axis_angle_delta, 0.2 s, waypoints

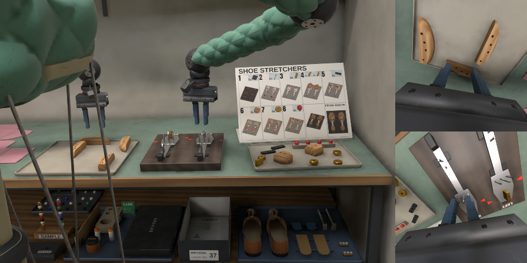R 783 -80 121, 0 0 -100, -4 100 0, 21. L 745 341 92, 0 0 -100, -39 92 0, 48. Base. Camera -509 -623 507, 88 38 -29, 38 -92 -5

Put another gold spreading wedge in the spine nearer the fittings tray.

right position: -1.5 -5.0 0.1; rotation: -0.02 0.11 -0.99 5.0; gripper: 2.5
left position: 0.0 0.0 0.0; rotation: -0.04 -0.09 -0.99 0.1
base: 0.0 0.0 0.0
